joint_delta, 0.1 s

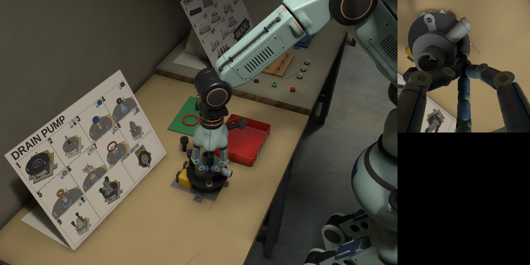R joints -45 31 93 -8 51 -69, 370 375 131, 0 0 -100, -47 88 0, 7, tips 0 -12 146, 10 5 146, -9 6 146. Torso joints 272. Base. Camera -73 1094 976, 42 -63 -65, -83 -56 1

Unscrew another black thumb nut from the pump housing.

R500502499500501795501t500500500i500500500m500500500 B500500500
